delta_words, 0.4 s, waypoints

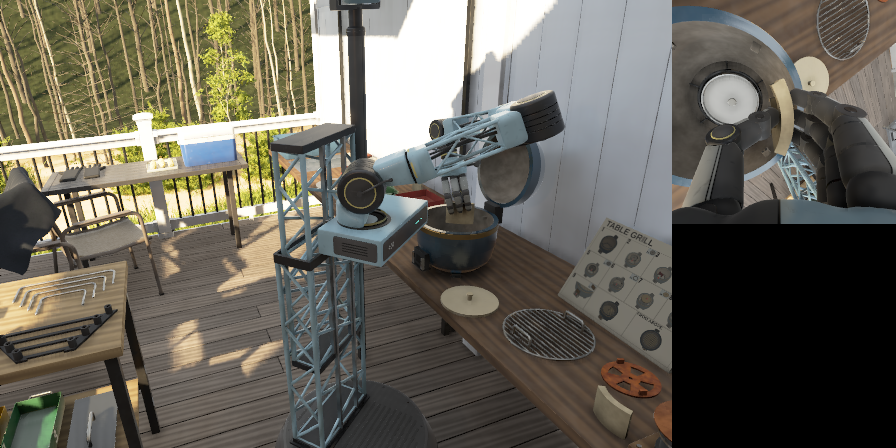R 411 623 1611, 15 92 -37, -25 -33 -91, 11, tips 0 -17 175, 30 14 177, 0 17 178, -30 14 178. Base. Camera 894, -2 38 92, 100 5 0

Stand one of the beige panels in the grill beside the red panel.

R left 2 down 110 near 2 tipnear 4 ccw 2 tipleft 4 close 11t500510496i500497499m500493497r500495498 B500500500
